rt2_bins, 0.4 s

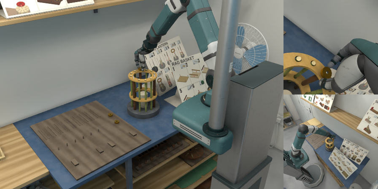R 636 -66 1097, 0 0 -100, 99 -14 0, 17, tips 14 25 124, 15 70 126, 7 44 71. Base. Camera -541 906 1764, 67 -56 -48, -65 -76 -2

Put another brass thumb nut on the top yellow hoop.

0 128 129 153 128 128 128 204 129 127 128 128 128 128 127 128 129 128 128 128
